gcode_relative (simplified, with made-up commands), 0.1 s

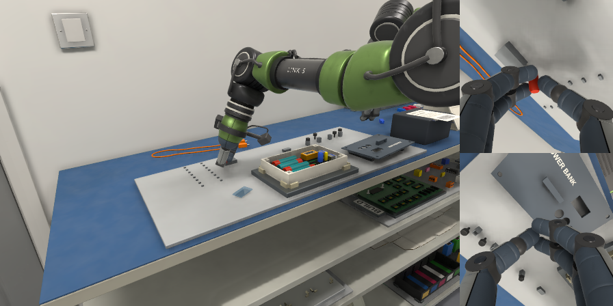R 395 -98 105, 0 0 -100, -87 48 0, 0, tips 0 -6 145, 12 4 146, -12 3 146. L 489 295 44, 58 -3 -81, -56 70 -43, 2, tips 0 10 145, 12 -7 145, -12 -11 147. Base. Camera -104 566 308, 84 -41 -36, -46 -89 -7

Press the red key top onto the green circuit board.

T2 G91 G1 X-2.5 Y1.8 Z-1.2 A7.5 B1.1 C-4.4 S0.0
